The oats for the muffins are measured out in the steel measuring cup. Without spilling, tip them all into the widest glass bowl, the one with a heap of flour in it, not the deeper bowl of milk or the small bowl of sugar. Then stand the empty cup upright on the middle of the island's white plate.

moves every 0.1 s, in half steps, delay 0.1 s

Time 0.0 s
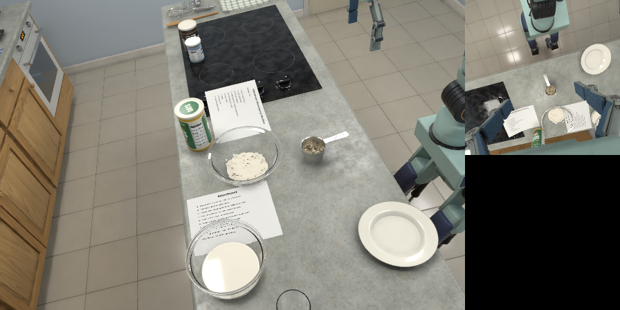C547 R562653485499600500519500402138e638628479

hold
R498504500500506500500
R492508500500512500500
R486520500500526498500
R478532498500540496500
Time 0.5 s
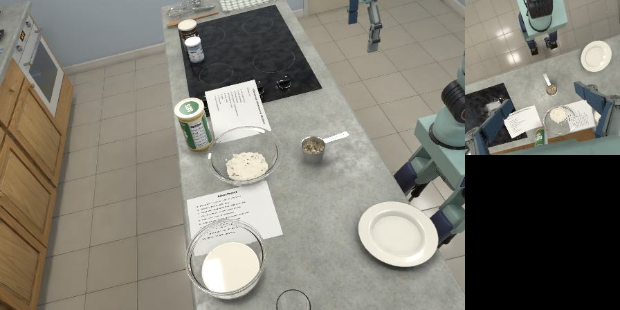C547 R561654485499600500512500401138e638628479

R474542498500550494500
R474548500500554492500
R474552502498556490500
R478554502496554490500
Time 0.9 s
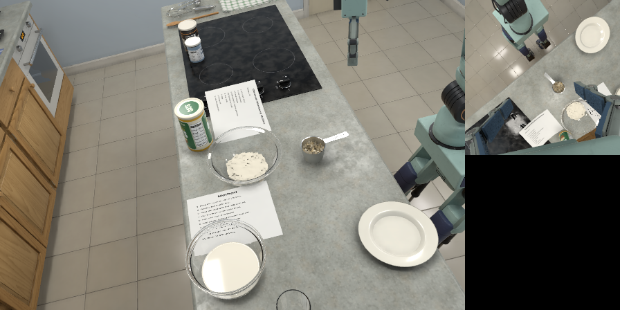C547 R556664484505600499473500404138e634629479

R480558502494554490500
R482562502492554490500
R480562504492554490500
R482562502490554490500
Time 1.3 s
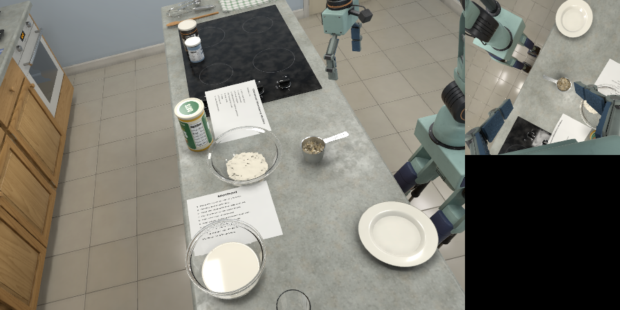C547 R551677485511599491437500422138e628629479

R484564500488554490500
R484566502486552490500
R484568502484552492500
R486566502482552494500
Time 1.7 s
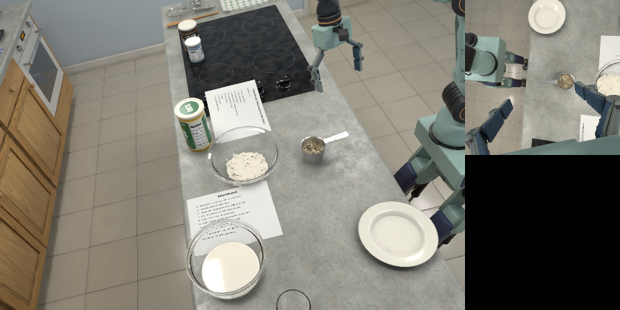C547 R547691485513596476411501454138e624630480

R488564500482552496500
R486566500480554498500
R486566498478552500500
R486562498478552502500
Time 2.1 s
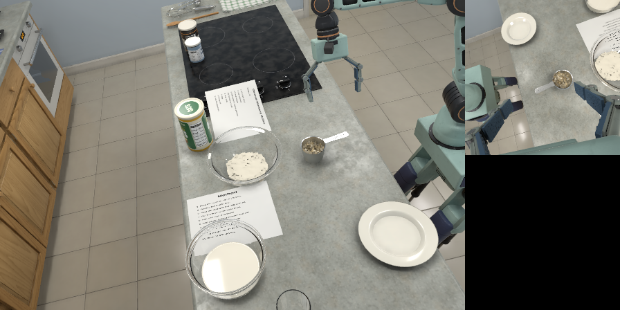C547 R544706485503591459400500492138e623631482

R486562498478552504500
R486560498478550506500
R486558496478550508500
R486556496480550510500
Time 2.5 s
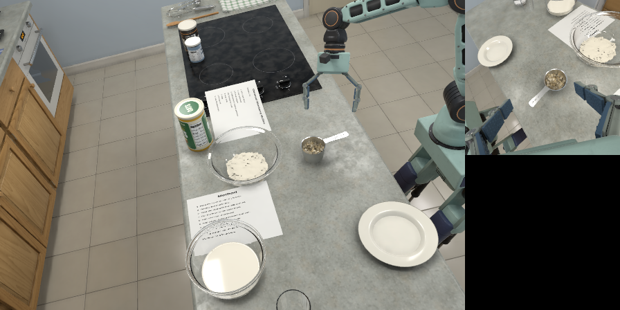C547 R541720484483582446405500531138e625630484

R484554494480552512500
R484550492480550514500
R484548492482546516500
R484544492486540516500
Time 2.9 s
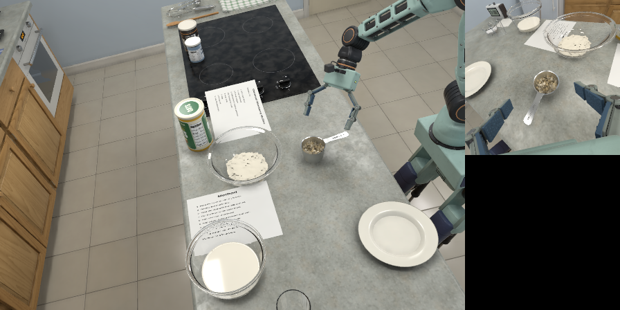C547 R538731483455571445423501564138e629630484

R486538492492526510500
R488532490496512504500
R492520492
R496508496
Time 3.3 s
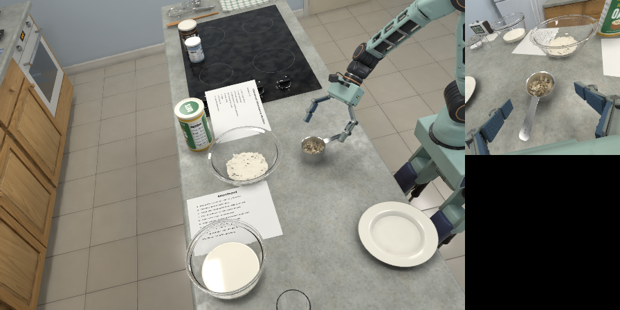C547 R535739481442564450435501576138e626630484

hold
R500500500
R500500500500500500493
R494512492
R484528478502500502471
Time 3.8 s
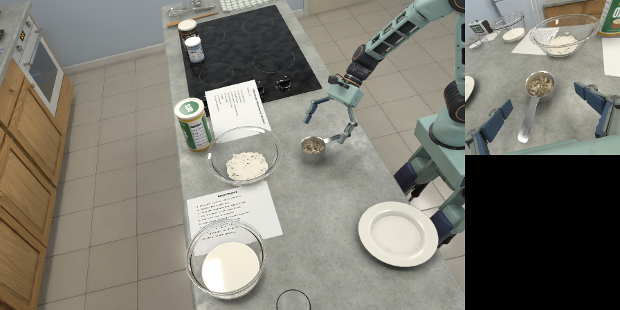C547 R535740481442564450435500576137e625630485

R474540468
R468544468
R470536474
R480524482
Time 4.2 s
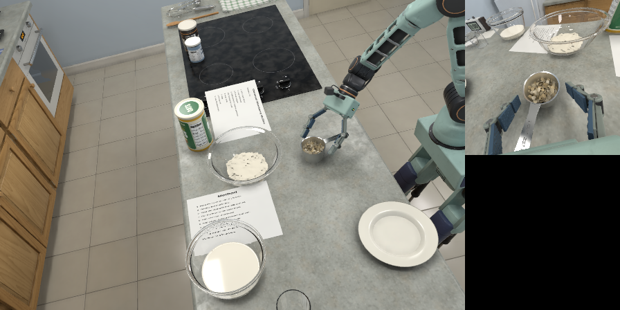C547 R529748475442564450435500576109e615633484

R490510490
hold
hold
R500500500500500500460
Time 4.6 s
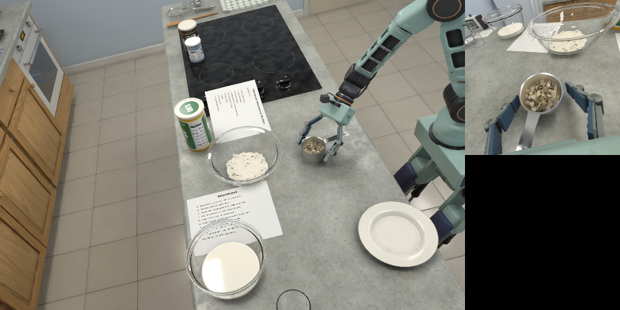C547 R527751473442564450435499576109e613634484

R500500500500500500460
R500500500500500500460
R500500500500500500460
R500500500500500500460
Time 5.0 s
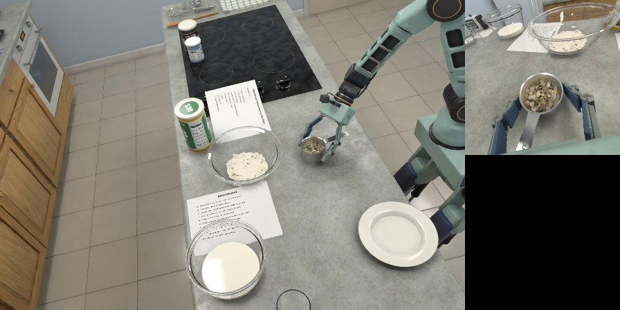C547 R527751473442564450435499576081e613634484

R500500500500500500490
R500500500500500500490
R500500500500500500490
hold
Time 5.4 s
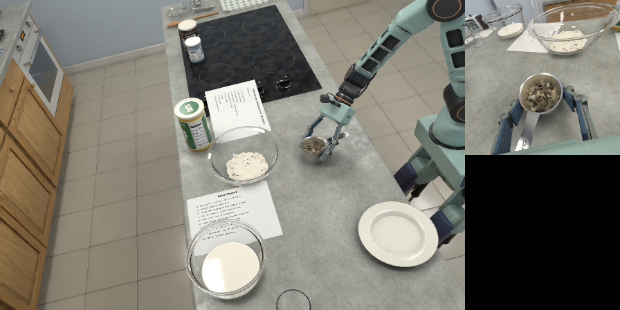C547 R527751473442564450435499576079e613634484

hold
hold
hold
R500490500
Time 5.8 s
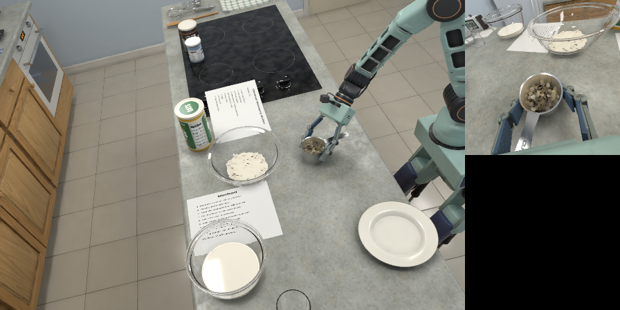C547 R527751473442564450435500576078e613634484

R498478502
R496458502
R488438500
R472418502
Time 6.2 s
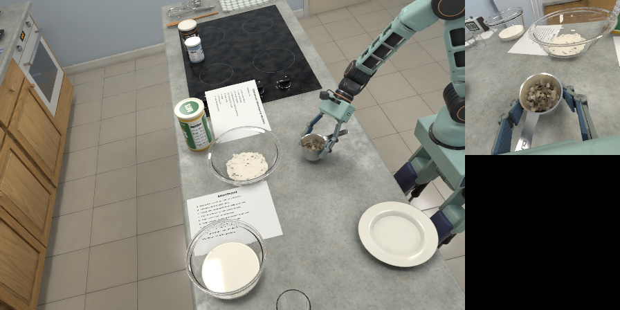C547 R526746473442564450435499576078e617632484

R454410504498498500500
R430420505
R410432507500498500500
R398450507
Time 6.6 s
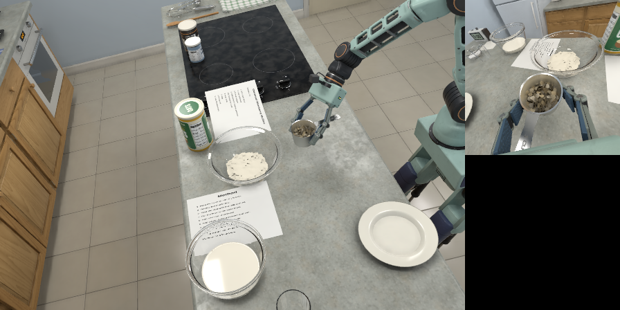C547 R517728474442564449434500575079e622631482

R392462507
R388476507500500502500
R384486507500498504500
R384496509506490510500
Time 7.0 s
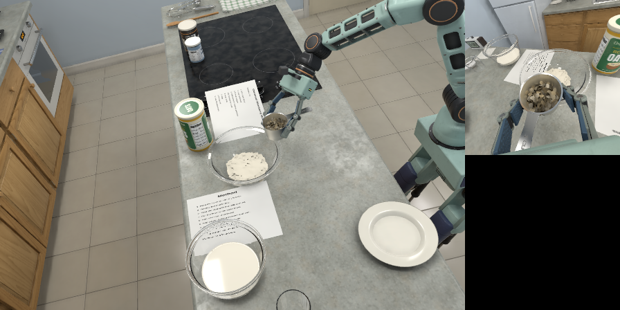C547 R494719475444565449433500574079e607636483

R384500509514484516500
R386504509520478520500
R386506507522476524500
R396510507518478522500
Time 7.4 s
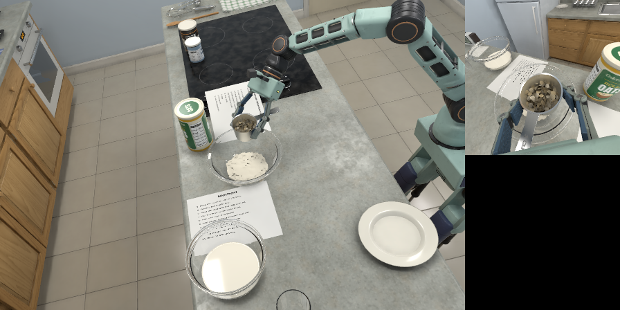C547 R469719477445566448425488565079e587649485

R412508507516482518500
R436506506512488514500
R462504502506492510500
R484500502
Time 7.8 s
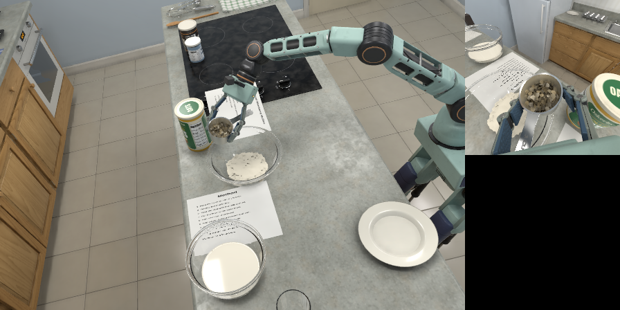C547 R450721478445566448419472551079e572664489

R496498502500500504500
hold
hold
hold
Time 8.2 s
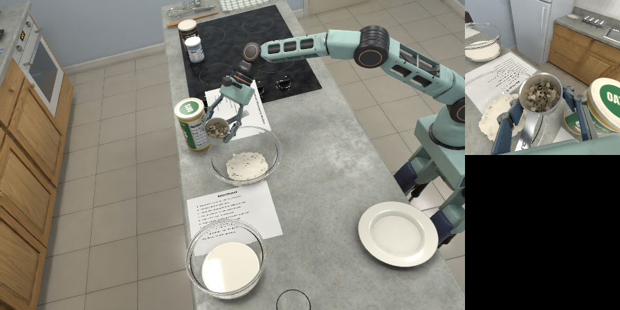C547 R448721478444564448419469549079e571666489

hold
hold
R496500494504494506500
R490500488508486514500
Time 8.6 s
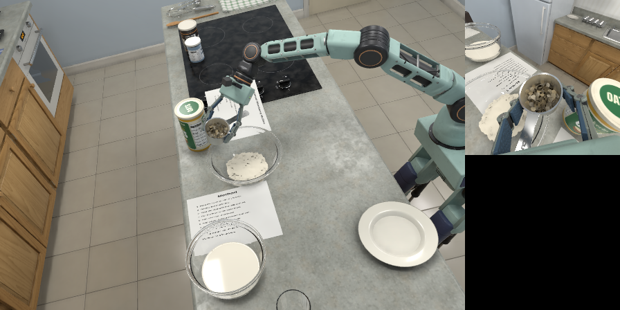C547 R447721478444564448419468549078e571666489

R488498482512478522500
R488496480516474530500
R492494478518474532500
R494494480518476532500
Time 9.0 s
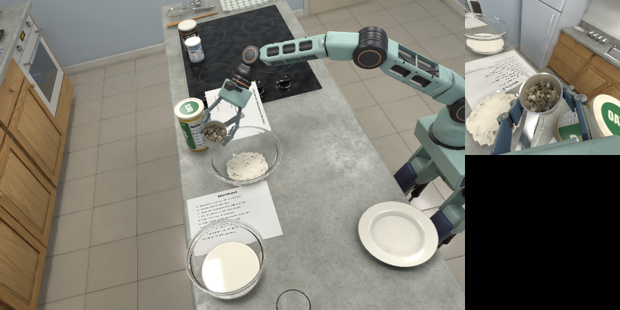C547 R445721475442560445419452534078e570667490

R498494484518476534500
R500492486518476534500e508490502
R502490486520476534500
R504490484520476534500
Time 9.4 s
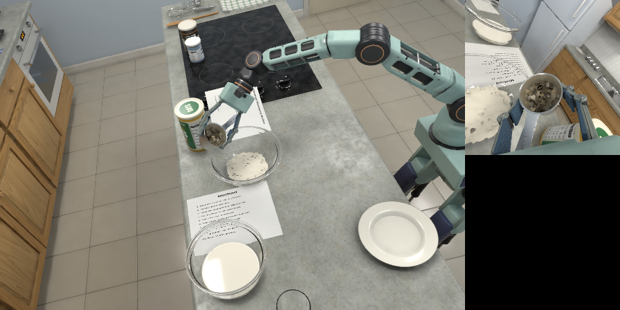C547 R444720471437552442430429512078e572665491

R506492488520478534500
R508492488520480534500
R508490486522480536500
R510488488522480536500
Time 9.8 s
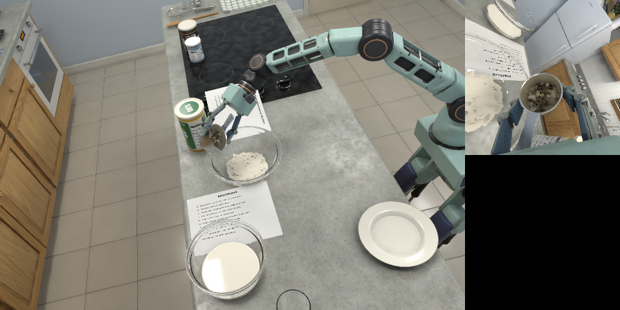C547 R445718468434545439451414490078e574663493

R512490490522482534500
R512490490522482536500
R512490490522482536500
R514492492522484536500
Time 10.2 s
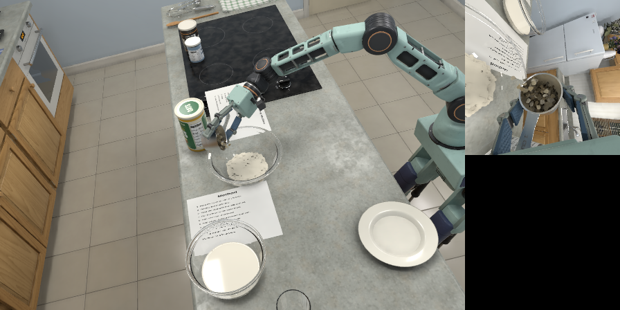C547 R448716465432537437479407469078e577660496

R516494490522486538500
R516492490522486538500
R516494492524486538500
R516496494524488536500
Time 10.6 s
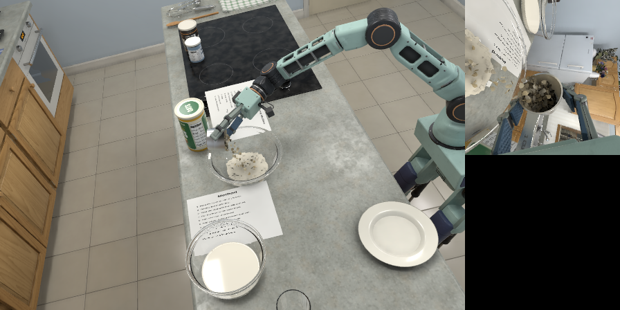C547 R451714463429528435509412453078e579658499

R518496494524488538500
R518496492522490538500
R516498492522490538500
R516500494522492536500
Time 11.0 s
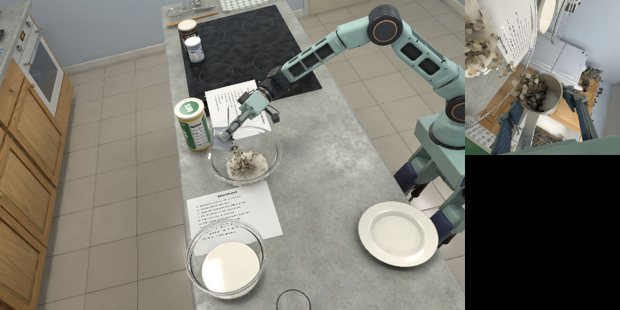C547 R454713462428519433536428441078e581657501

R514500496520494532500
R510500496516496526500
R506500498512496516500
R504502500508498510500
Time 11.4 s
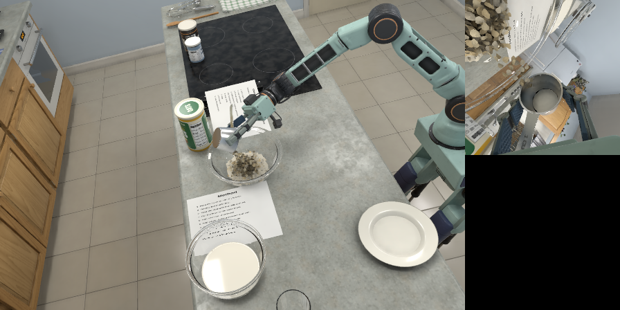C547 R457713461427512432554448434078e582657503

hold
hold
hold
hold
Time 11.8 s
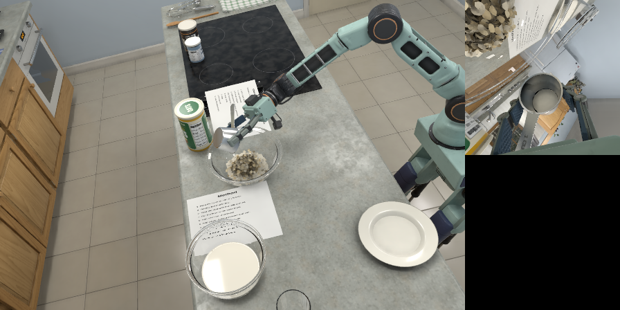C547 R458713461428511432556452432078e582657503

hold
hold
hold
R506498496496498494500
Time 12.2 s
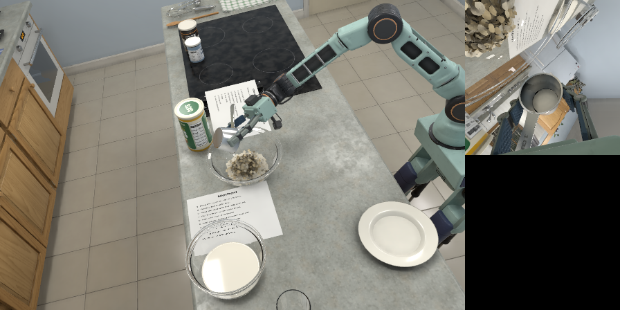C547 R458713461428511432556452432078e582657503

R514496490490494486500
R528494482484486474500
R538492476480480464500
R550492470478478456500
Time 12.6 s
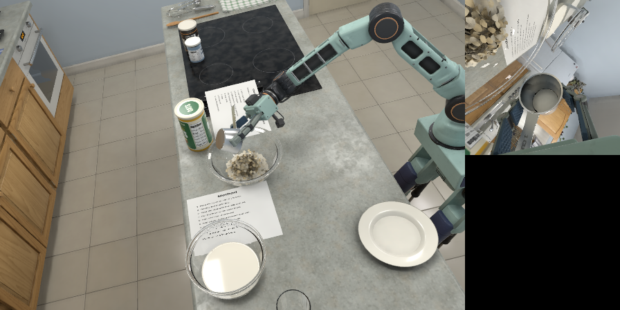C547 R461713459433514427554442439078e582657503

R560492462480478452500
R568494458482480448500
R576494455484480446500
R582496449488480446500
